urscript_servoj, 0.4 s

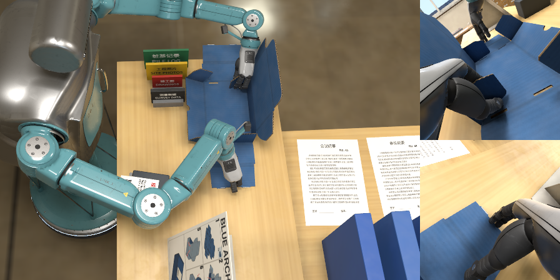R joints 88 22 -86 84 60 -94 132, 579 -105 35, 0 36 -93, 40 -85 -34, 92, tips 15 -6 125, 21 99 125, 3 103 125. L joints 65 30 -39 55 95 -85 -64, 574 210 17, -17 -22 -96, -24 95 -17, 0, tips 22 -41 123, 20 -54 126, 4 -48 122. Torso joints 229. Base. Camera 479 -661 1453, 2 41 -91, 99 10 6
servoj([1.5406, 0.3771, -1.4959, 1.4743, 1.0465, -1.6348, 2.2954]) # right
rq_move(10) # right
set_thumb([0.015, -0.006, 0.125]) # right
set_index([0.021, 0.099, 0.125]) # right
set_middle([0.003, 0.103, 0.125]) # right
servoj([1.1288, 0.5291, -0.6759, 0.9544, 1.6666, -1.4915, -1.1247]) # left
rq_move(255) # left
set_thumb([0.022, -0.041, 0.123]) # left
set_index([0.020, -0.054, 0.126]) # left
set_middle([0.004, -0.048, 0.122]) # left
set_torso([0.229])
set_base([0.000, 0.000, 0.0000])

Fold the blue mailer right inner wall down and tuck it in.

servoj([1.5525, 0.3685, -1.5006, 1.4636, 1.0632, -1.6286, 2.2921]) # right
rq_move(19) # right
set_thumb([0.016, -0.005, 0.125]) # right
set_middle([0.004, 0.096, 0.126]) # right
servoj([1.1379, 0.5035, -0.6918, 0.8809, 1.6532, -1.4996, -1.1606]) # left
set_thumb([0.017, -0.050, 0.120]) # left
set_index([0.020, -0.042, 0.122]) # left
set_middle([0.004, -0.047, 0.123]) # left
set_torso([0.228])
set_base([0.000, 0.000, 0.0006])
